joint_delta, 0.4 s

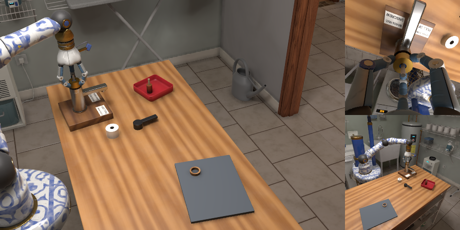R joints 76 -61 91 73 62 98 118, 286 478 1003, -1 -1 -100, 3 -100 1, 36, tips 0 -26 146, 25 12 146, -20 14 146. Torso joints 474. Base. Camera 401 -929 1847, 15 78 -60, 98 -21 -3

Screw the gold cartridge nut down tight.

R502499500498500501504505t500496500i503501500m498502500 B500500500
